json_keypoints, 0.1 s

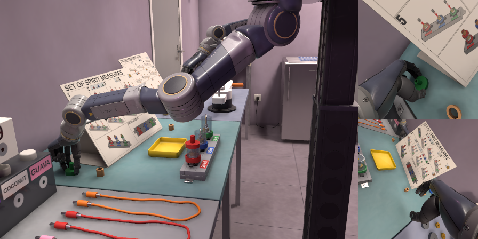R 392 -267 183, 0 0 -100, 82 57 0, 53, tips 15 13 124, 24 80 125, 6 81 125, -10 40 66, -22 39 59. L 675 268 17, 0 0 -100, -87 50 0, 38, tips 15 -20 124, 24 -73 125, 6 -73 125, -10 -40 65, -21 -39 59. Base. Camera 98 1115 447, 24 -93 -28, -97 -24 -4
{"right": {"points": [392.1, -267.6, 302.6, 362.2, -287.9, 182.5, 422.1, -246.6, 182.7], "thumb": [14.7, 12.9, 124.0], "index": [24.1, 80.4, 125.3], "middle": [6.1, 80.9, 125.3], "ring": [-9.9, 40.2, 66.1], "little": [-21.6, 39.3, 59.3]}, "left": {"points": [675.2, 268.0, 137.5, 650.3, 282.4, 17.4, 700.5, 253.7, 17.5], "thumb": [15.1, -19.9, 124.4], "index": [23.8, -73.0, 125.5], "middle": [6.1, -72.6, 125.1], "ring": [-10.0, -40.4, 65.2], "little": [-21.2, -39.3, 58.8]}, "base": [0.0, 0.0, 0.000]}

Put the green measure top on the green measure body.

{"right": {"points": [392.1, -267.6, 302.6, 362.2, -288.0, 182.5, 422.2, -246.5, 182.7], "thumb": [14.5, 12.2, 124.1], "index": [24.2, 80.9, 125.3], "middle": [6.1, 80.8, 125.3], "ring": [-9.9, 40.2, 66.3], "little": [-21.0, 38.9, 59.3]}, "left": {"points": [675.3, 268.3, 138.4, 657.3, 278.7, 18.4, 693.7, 257.9, 18.5], "thumb": [16.0, -35.6, 120.5], "index": [22.8, -64.1, 123.4], "middle": [6.1, -65.6, 123.1], "ring": [-10.0, -40.2, 62.3], "little": [-20.4, -39.9, 56.4]}, "base": [-0.2, 0.0, 0.000]}
